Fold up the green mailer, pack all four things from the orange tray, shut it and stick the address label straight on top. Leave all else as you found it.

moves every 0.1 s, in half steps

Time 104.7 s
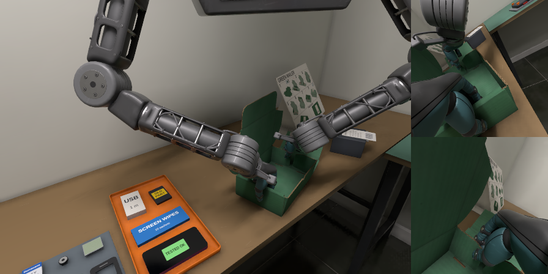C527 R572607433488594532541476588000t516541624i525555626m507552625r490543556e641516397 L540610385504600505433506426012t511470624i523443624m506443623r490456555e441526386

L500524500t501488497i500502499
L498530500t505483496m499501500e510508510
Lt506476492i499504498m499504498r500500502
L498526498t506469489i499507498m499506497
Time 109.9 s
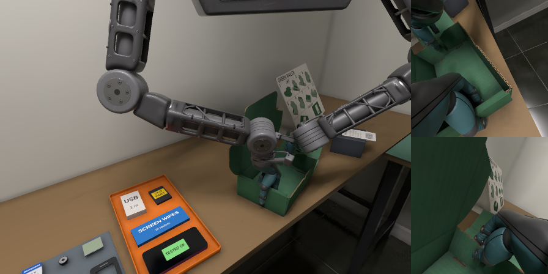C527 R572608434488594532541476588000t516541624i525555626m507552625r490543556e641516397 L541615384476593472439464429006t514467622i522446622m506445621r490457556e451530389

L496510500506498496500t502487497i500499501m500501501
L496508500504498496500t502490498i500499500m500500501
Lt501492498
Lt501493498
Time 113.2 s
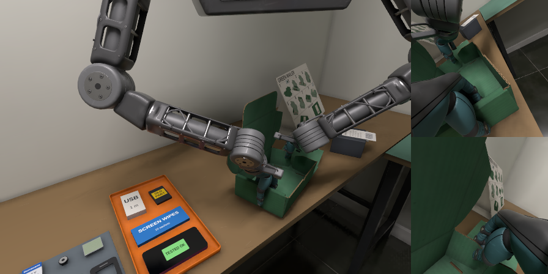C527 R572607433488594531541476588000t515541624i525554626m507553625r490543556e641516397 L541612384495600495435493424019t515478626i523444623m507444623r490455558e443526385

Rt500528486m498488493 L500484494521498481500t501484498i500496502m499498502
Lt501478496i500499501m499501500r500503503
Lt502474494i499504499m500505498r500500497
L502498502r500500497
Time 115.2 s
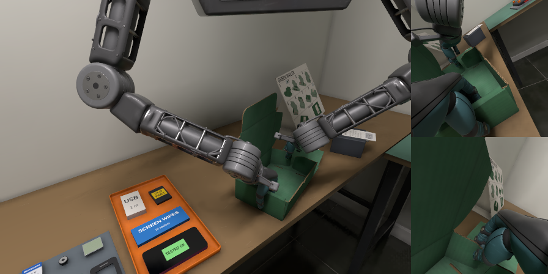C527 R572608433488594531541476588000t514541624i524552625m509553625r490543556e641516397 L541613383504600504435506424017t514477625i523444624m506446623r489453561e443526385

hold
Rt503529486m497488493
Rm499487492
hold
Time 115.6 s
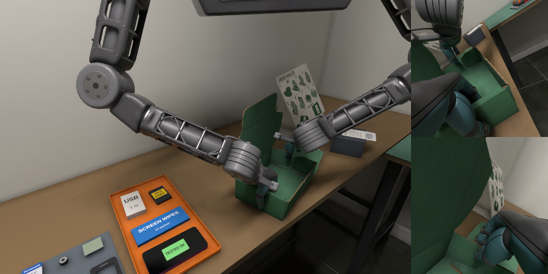C527 R572608433488594531541476588000t513541624i524552625m504553625r490543556e641516397 L541613383504600504435506424017t514477625i523444624m506446623r489453561e443526385

Rm501486491
hold
hold
Rm497488493
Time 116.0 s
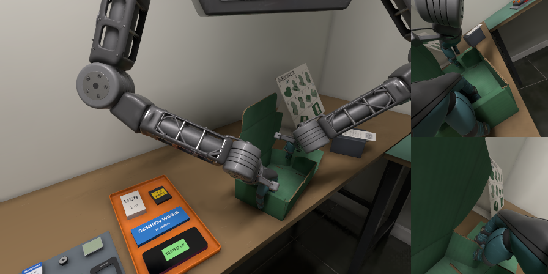C527 R572608433488594531541476588000t514541624i524553626m509553625r490543556e641516397 L541613383504600504435506424017t514477625i523444624m506446623r489453561e443526385

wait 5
Rt504529486i494478489m496487493
hold
hold
hold
L500502504506498494500
Rt505529487m496486492 L500494504508498492500t502481496i500498500m500498500
L500486504510500492500t501489498i501493501m500492502r500502501
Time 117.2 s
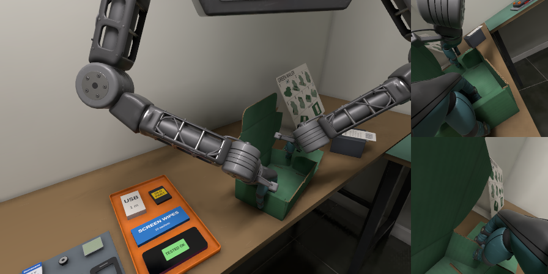C527 R572608433488594531541476588000t515541624i524553626m509553625r490543556e641516397 L541612383505600506435508424018t514477625i523444624m506444623r489453562e443526385

L500478504508500492500t501496499i501489502m500488502r501505502
L500478502506498492500t501497499i501490502m500489502r501504502
L498484498506498494500t501491498i500497500m500496500r501504501
L498492496508498494500t501487498r500503500
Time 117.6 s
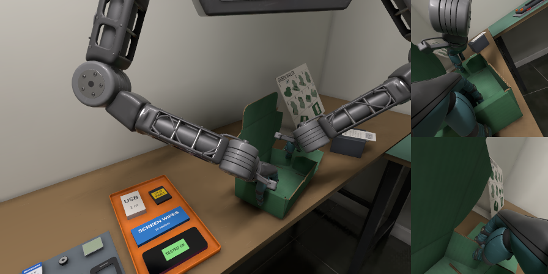C527 R572608433488594531541476588000t515541624i524553626m509553625r490543556e642516397 L541608383509599510435514425034t515482625i524432626m506432625r490457565e441525384

Rt505529486i494478489m496485491 L498496498508500492500t501490499i500504500m500505500r500504501
L500500498508500490500t501481496i499505499m500505498r500502500
L498502500508500492500t503468491i499510497m499509496r500500498
L500502500508498492500t505455484i498514495m499513494r500500497
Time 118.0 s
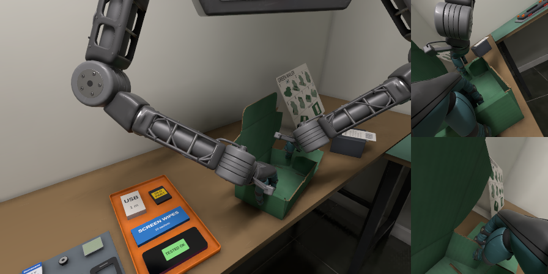C527 R572607433488594531541476588000t514541624i525553626m505554625r490543556e641516397 L541608383513598515436520426031t514482625i523436625m506436624r490458567e441525385

L500500502508498492500t505456483m500510496r500500497
L500502502508498492500t504457483i499507497m500505498r500501496
L498504504t504459484i500503499m500501500r500501495
L498510504t503461485i500502500m500499501
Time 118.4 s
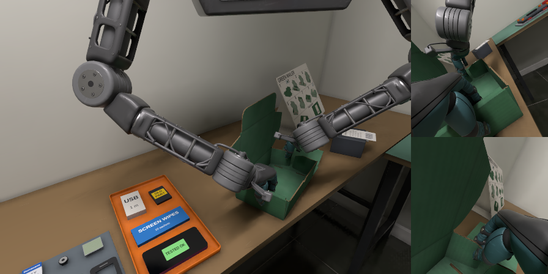C527 R572607433488594531541476588000t514541624i525553626m505554625r490543556e641516397 L541609382516597519436525427017t515477625i522445622m506445621r489454567e441526385

L498514506t503463486i500501500r500502495
L496518506t502466488i499500500m500498501r500502495
L496522508t502469489i500498500m500497501r501502495
L496526508t503471491i500501499m500500499
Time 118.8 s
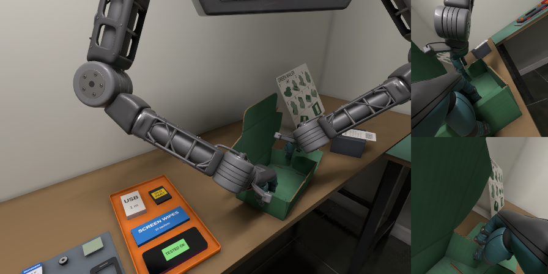C527 R572608433488594531541476588000t514541624i525553626m505554625r490543556e641516397 L541610382516597518436524428019t515477625i522443623m506442622r489451564e442526385

L496530508t503468489i500504498m500503498
Lt504462486i499507498m500506497
L496528506i499506498
L496526506t504461485
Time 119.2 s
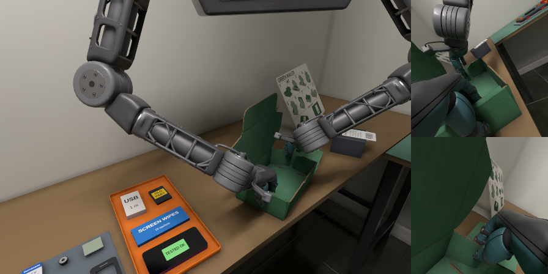C527 R572608433488594531541476588000t514541624i525553626m505554625r490543556e641516397 L541610382516597518435524428016t515477624i522446622m506446620r489451564e442526385

hold
L496524506
hold
L496524506506494494500
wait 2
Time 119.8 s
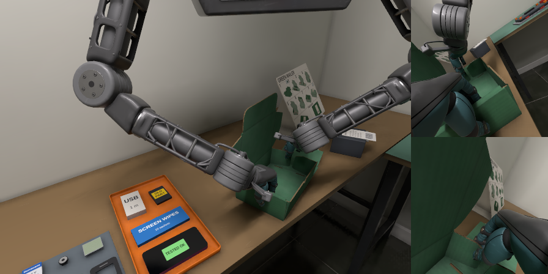C527 R572608433488594531541476588000t514541624i525553626m505554625r490543556e641516397 L541610382515597517435523428015t515476624i522446621m506446620r489451564e442526385

L496510504t504465487i500502499m499500500
L496498500t503466489i500501500
L494494496504492496500t503468490i500501500m500499501
L494494490498492500500t503469490r500503496
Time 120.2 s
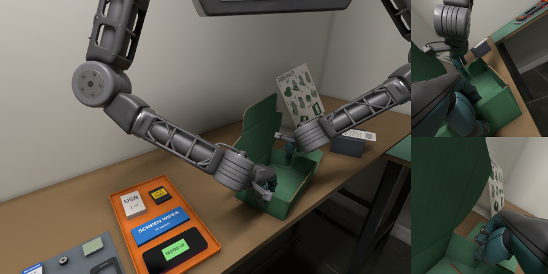C527 R572607433488594531541476588000t514541624i525552626m505554625r490543556e641516397 L541609382514598517436522427015t515475625i522444623m506444621r489451564e441526384

L495494486496494502500t502472491i500502499
L497498486494494502500t501478493i500502499
L500504496498496502500t500486496i499507498m500506498
L500512498t500489497r500501499
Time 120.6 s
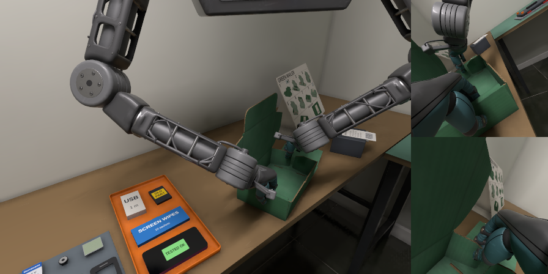C527 R572607433488594531541476588000t514541624i525553626m505554625r490543556e641516397 L540609380511598514437518424005t516463622i523444623m506443622r489453561e441525382

L498516498t500490497i499507498
L498524498t500491498i500505499m500504499r500501499e510506508
L498530496t501490497i500501500m500500501e512508510
L496534496t501488496r501502499
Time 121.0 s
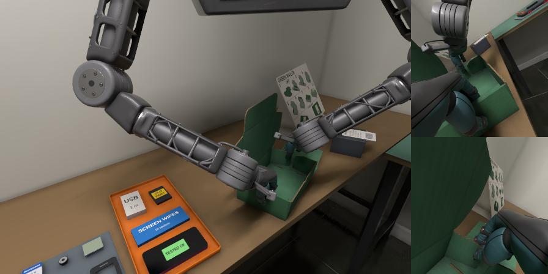C527 R572608433488594531541476588000t514541624i525553626m505554625r490543556e641516397 L540609380511598515437519425006t515465623i523445624m506444623r489454560e442525383

Lt502484494i499503499m500502499
Lt502480493i499505498m499504498
Lt503471487i499510496m499509495
L496530496t504470486
L496528496t504470486i498510496
hold
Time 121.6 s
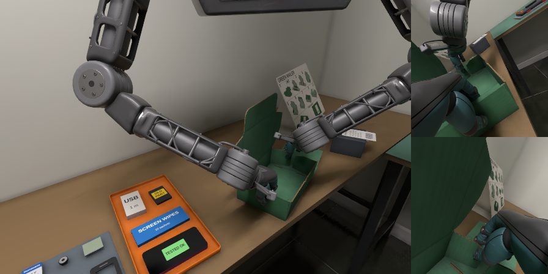C527 R572608433488594531541476588000t514541624i525553626m505554625r490543556e641516397 L540609380510598515436518425004t516464623i523445623m506445622r490454560e442525383

L496526496
hold
hold
R489504484 L496516496
R477504469t505522490i495483492m500488493 L496506496
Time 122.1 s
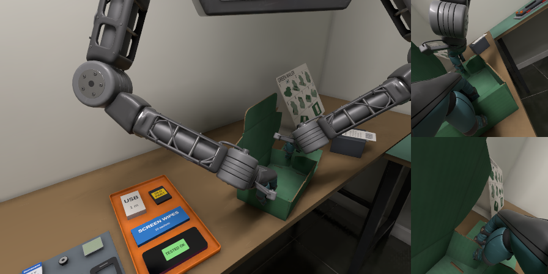C527 R570607432488594532541476588000t515541624i524554626m505553625r490543556e641516397 L540609380510598514436517425004t516464623i522445624m506445623r490454560e442525383

R477502471t502508498i498494498m500496498 L496504496
Rt499499500i501499500m500503501
R500500498t499497500i503500499m500505501
R500500500t498500500i500497499m500502501
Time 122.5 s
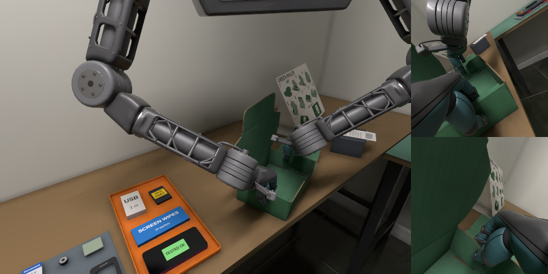C527 R568607429488594531541476588003t516538625i525557627m505555625r490543556e639517395 L540609379511598514437518425004t516463623i522444624m506444623r490454559e442525383

R500500500t499499499i500499498m500503500
R500492500t499495499i500506500m500506500r500500501
R500456500t499488499i500509498m501510500r500498505
R500418500t500493500i499506499m501504500r500499505e536474502
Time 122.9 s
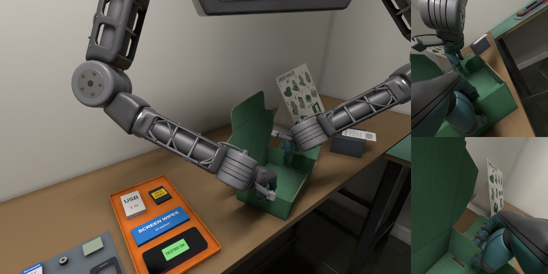C527 R568601429489594531541476588018t514530624i524563625m505563625r490542559e640516394 L540609379511598514437518424004t516463623i522444624m506444623r490454559e442525383

R500396500t500492500i499507499m501506500r500499505 Li499512494m500510494r500501499
R500400500t500496500i500504500r500499505
R500436500t500497500m501504500r500499504
Rr500499503
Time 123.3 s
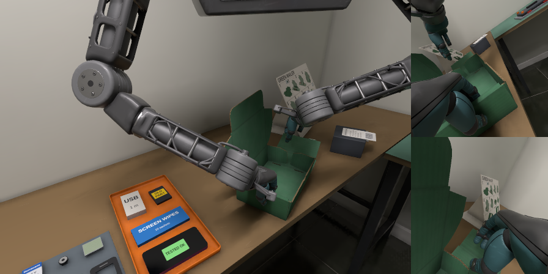C527 R568584429489594531541476588027t514526624i524568625m506567625r490541565e647510394 L540609379511598515437518424004t516463623i523444623m507445622r490455558e442525383

hold
Lm498509495r500501499
B500500501
R502500500 B499501508
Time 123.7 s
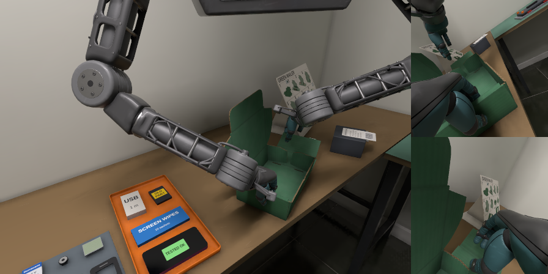C527 R568585429489594531541476588027t514525624i524568625m506568625r490540566e647510394 L540609379511598514437518424004t516463623i523444623m505445622r490455557e442525383

B498503522
B498506539
B497507554
B496509564
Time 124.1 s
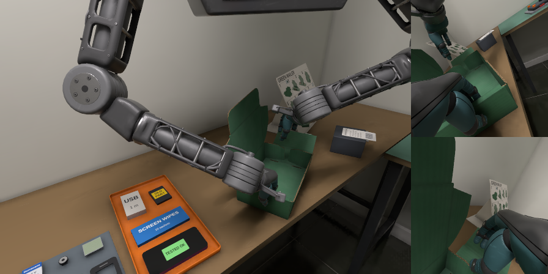C527 R563584432485594530529475592027t514525624i524568625m506568625r490540566e646510404 L541609379509598516447518417004t516463623i523445623m505444622r490455557e443525372

B496510570
Lr500501499 B496511572
B497510570
B498509563
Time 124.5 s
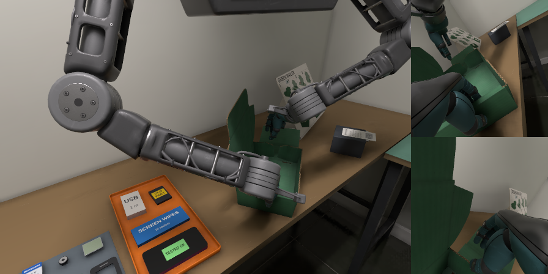C527 R554584434480594527512476596027t514525624i524568625m506568625r490540566e640510424 L542609378506598517463518409004t515463623i523445623m505444622r490456556e448525352

R499500502 B499507552
B499506538
B500503522
hold
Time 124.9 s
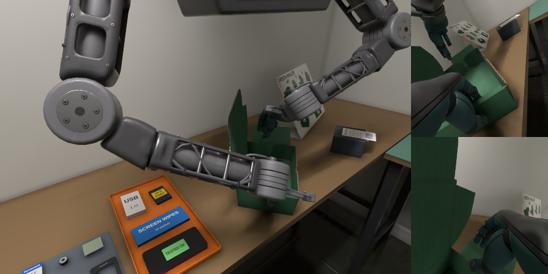C527 R548584435477594524500476597027t514525624i524568625m506568625r490540566e635510436 L543609378504598518474518405004t515463623i523445623m505444622r490456556e452525341

hold
hold
hold
hold
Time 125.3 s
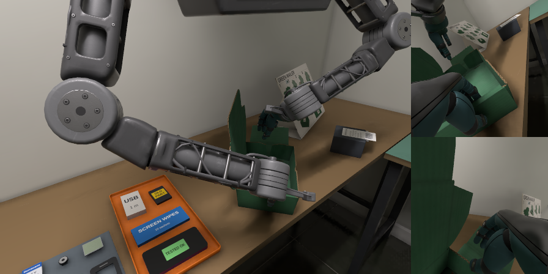C527 R548584436477594524501476597027t514525624i524568625m506568625r490540566e635510436 L543609378504598518474518405004t515463623i523445623m505444622r490456556e452525341

R504496513492484489500t501499500i500501500m500501500 L488500505500504500500
R511494528486470479500t501498500i500502500m500503500 L477500511500508500500
R511492539483464476500t500498500 L469500518500510500500
R511494537481466475500t500497500i500503500m500503500 L466500519501512498500
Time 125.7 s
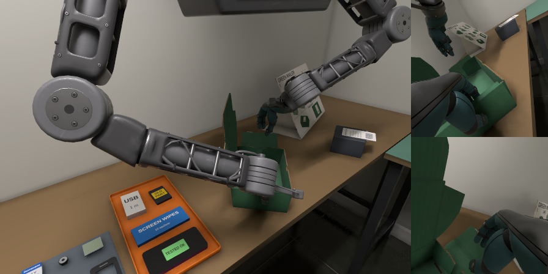C527 R551583441487599511479486597031t515524624i524570625m507570625r490540566e639505445 L538609381505598517469518407004t517463623i524443624m505445622r490456556e448524342

R511494532480466474500t500498500 L461500516501514498500
R511492532479468476500t500498500i499502500m500502500 L456502520500514500500
R511492532480468477500 L456502525500516500500i497514494
R511494530479470476500t500497500i500502500m500502500 L455500527501516498500
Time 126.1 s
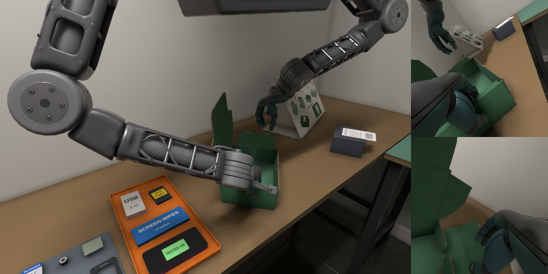C527 R554582447504600495456506589036t515522624i523572625m507573625r490540566e642499458 L530609385507598516459518411003t517462623i523443624m505445622r490456556e438522344

R511494528478470478500t500498500 L451500527501518498500
R512494526477472479500t500497500i500503500m500502500 L448500527501518498500
R512494524477472479500 L447502529500520500500e447478525
R514496521475472478500t500498500i500502500m500502500 L446502531500520500500e448478527
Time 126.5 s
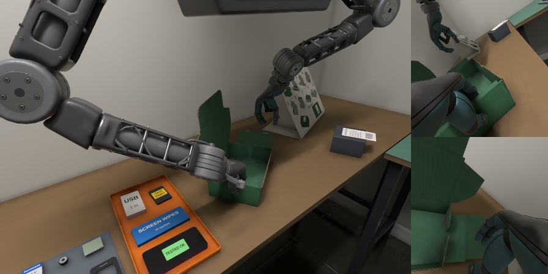C527 R557581451522596482441528576041t515519624i524575625m507575625r490540566e642493469 L519609391509598515447518417003t517462623i522442624m505445622r490456556e427517348

R513496518474474480500m500502500 L447500534501520498500e452476525
R513496513473474482500t500498500i500502500m500503500 L448500532501520498500t501473487i498515494e455474522
R512496511472474484500t500498500 L447500534500520500500
R514496512476474486500 L445500537500520500500
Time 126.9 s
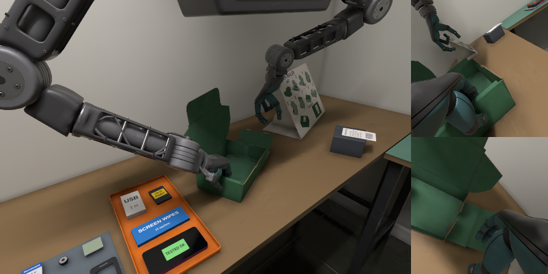C527 R560580454538588471433548556046t515517624i524577625m507578625r490540566e640489477 L508609397511598514435518426003t517462623i522442624m505444622r490456556e417512353

R527496518485470499500 L447500538501520498500
R541496525493466514500 L448500536501520498500
R552500531498466521500 L452500536500520500500
R551506528499466524500 L452500536500520500500
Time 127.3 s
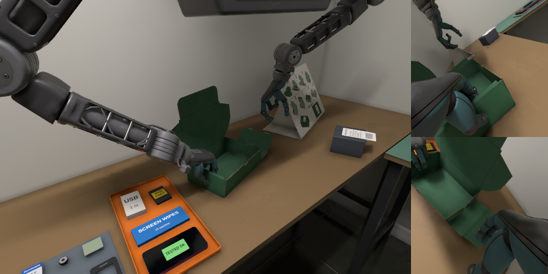C527 R567579459538589475419545538046t515516624i524577625m507578625r490540566e643475483 L499609404513598513426518435003t517462623i522442624m505444622r490456556e410507358

R547516522501464525500 L451500536500518500500
R546526516501464525500 L453500535498518499500
R540536509502464523500 L458500535499518497500
R533544506503462524500 L460500536501518498500
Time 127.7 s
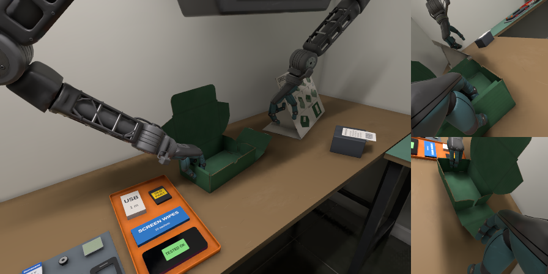C527 R577586463526596486405528512046t515516624i524577625m507578625r490540566e644464485 L488609412515598510417518447003t517462623i522442624m505444622r490456556e405503364

R525554499503462524500 L462500530500516500500
R516558495504462522500 L464500531500514500500t500474487i498516493
R505558494504462522500 L470500528500512500500e495494509
R500556491505462521500 L473500522500512500500e497496505
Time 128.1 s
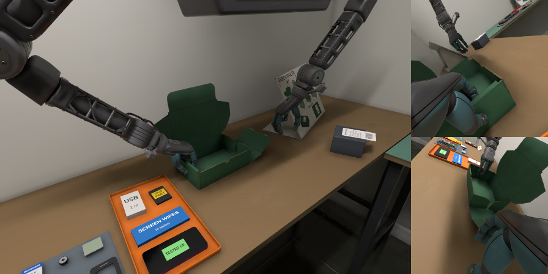C527 R580598462512599494402511485046t515516624i524577625m507578625r490540566e644470483 L481609418515598509412518456003t517462623i522443624m505444622r490456556e403500368

R495554497506464519500 L479502519500510500500e499500506
R492550498506466519500 L481504520501508498500e501502507
R492544498505468516500 L487504513499506497500e502502505
R498528495502480510500 L488504510500504500500e501502503
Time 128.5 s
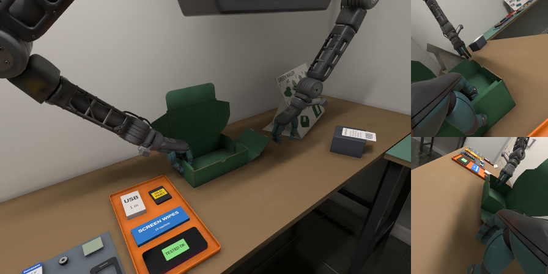C527 R578607462501600500406501465046t515516624i524577625m507578625r490540566e638479487 L478610421517598508410518461003t516462623i522443624m505445622r490456556e403500370

R498510499501492503500
hold
hold
R507502508 L500502500
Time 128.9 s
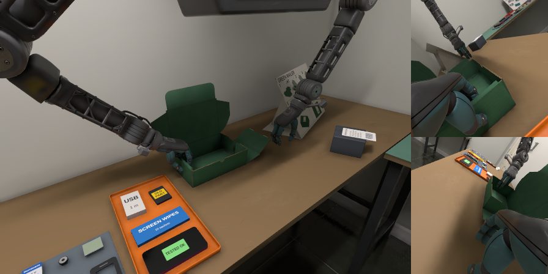C527 R578608462500600500408500461046t515516624i524577625m507578625r490540566e637480488 L477610422516598508409518462003t516462623i522443624m505445622r490456556e403500370

R514504516500498500500 L500500500
R518504522500496500500 L500500500498504499500
R515504519500496500500 L498500499498510499500
R510510512 L500500500500514500500
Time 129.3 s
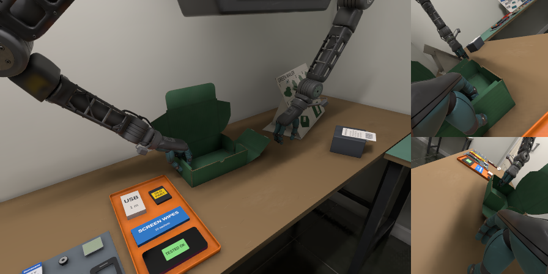C527 R581609466500600500409500459046t515516624i524577625m507578625r490540566e636479490 L477610422516598507408518465003t516462623i522442624m505445622r490456556e402500371

R502516501 L501500498501516498500t499474488m501509496
R495520497 L502500501499516497500
R493518496 L502500501498514499500
R496518498 L502502501m499507496
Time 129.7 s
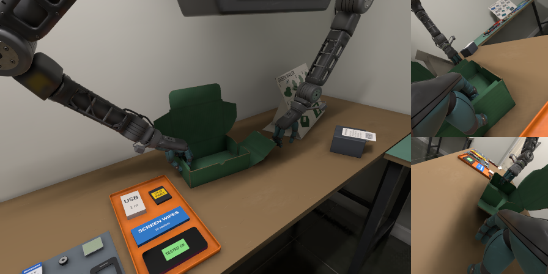C527 R580613465500600500409500459046t515516624i524577625m507578625r490540566e635482490 L477610422517598505405518475004t517462623i522443624m507445623r490456556e402500374

R498516499 L501504498
R497512496
L500504500
R500500500
hold
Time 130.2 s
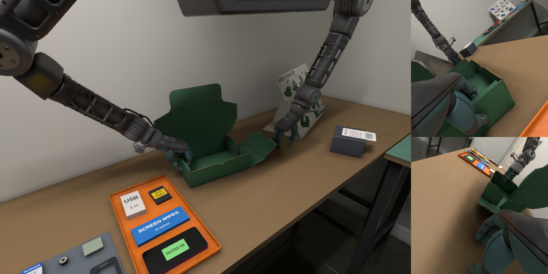C527 R580615465500600500409500459046t515516624i524577625m507578625r490540566e634484490 L477610422517598505405518475004t516462623i522442624m506445623r490456556e402500375

hold
hold
R470494505500496500500
R443484507500494500500
R436462501 L500504500
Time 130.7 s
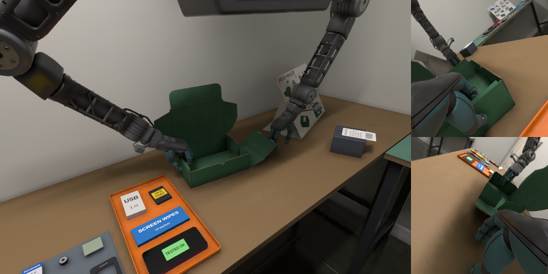C527 R574613466500600500410500457046t515516624i524577625m507578625r490540566e631485493 L477610422517598505405518475004t517462623i522442624m506445623r490456556e402500375

R457442487
R468432484
R468428484
R454428477
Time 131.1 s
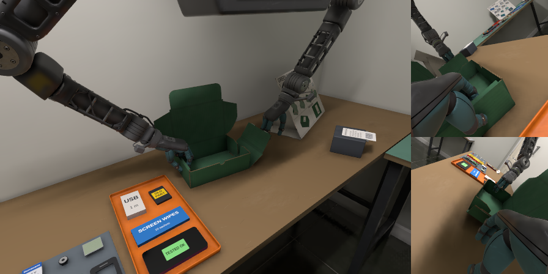C527 R566600463500600500410500457046t515516624i524577625m507578625r490540566e632477496 L477610422517598505405518475004t516462623i522442624m506445622r490456556e402500375

R434432467
R423444461
R423456461
R430472465m499500500e461528523
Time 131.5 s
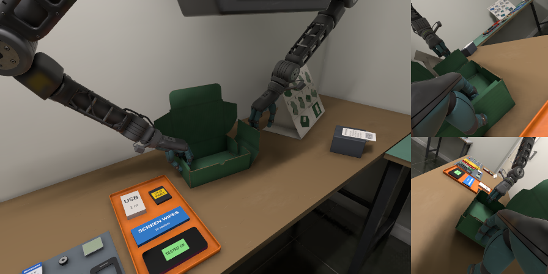C527 R551588456500600500410500457046t515516624i524577625m507578625r490540566e628477500 L477610422517598505405518475004t516462623i522442624m506445622r490456556e402500375

R437484470e460532522
R446496475
R452504476
R457514478
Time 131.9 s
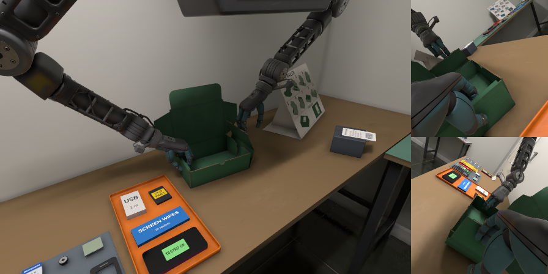C527 R539586450500600500410500457046t515516624i524577625m506577625r490540566e620484503 L477610422517598505405518475004t516462623i522442624m506445622r490456556e402500375

R456520480m501501500
R454528479
R454536479499500502500t500499500i500501500m501503500
R466552483494500512500
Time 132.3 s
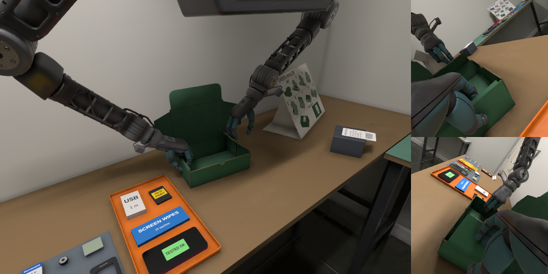C527 R530592446500600500410500457046t515516624i524577625m507577625r490540566e611494503 L477610422517598505405518475004t516462623i522442624m506445622r490456556e402500375

R481562488488500523500t500501500i500501500m500500501
R496552494
R502534496t501500500m500501500
R500524500t501506500i500497501m500498500
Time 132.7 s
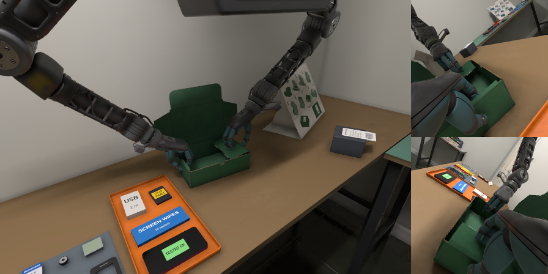C527 R526602444489599494411488457045t515516624i524578625m506576625r490540566e612501498 L477610422517598505405518475004t516462623i522442624m506445622r490456556e402500375

R502524501503500495500t501513498i500494500m500496499r500500497
R500522500507500486500t502523495i499489498m500491498
R500522500513500475500t501518496i499491498m500492498r500500497 Lt498474488i498517492m499507497
R498522499514500471500i499493499m500491499r500500497
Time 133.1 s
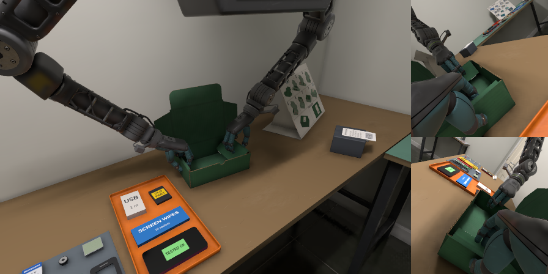C527 R527606444498600499410498457029t516526623i523569624m506571623r490540563e607503499 L477610422517598505405518475004t516462623i522443624m506445622r490456555e402500374

R496522498515498470500t501515497i500494500m499492499e427510524
R496524498515498470500t501517496i500495500r500501498e422512521
R496524498514500467500i500496500m500496500r500501498e420516511
R496526498514500467500t501511498i500499500m500499501r500501497
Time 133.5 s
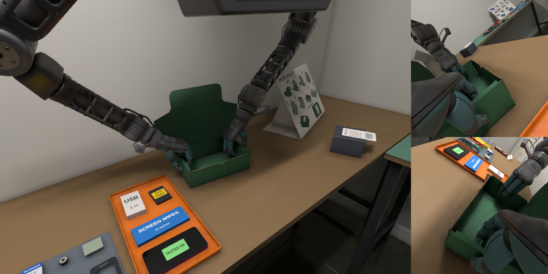C527 R528610444520598509412522458018t515530623i523563624m506563623r490541560e592506503 L477610422517598505405518475004t516462623i523443624m506445623r490456555e402500374

R495524497515498470500t501506499i500502500m500502501
R496516498510498480500t500503500i501504501m500504502r500501498
R500506500505500491500t500502500i501504501
R502502501t500509498i500499500m500499500r500501500
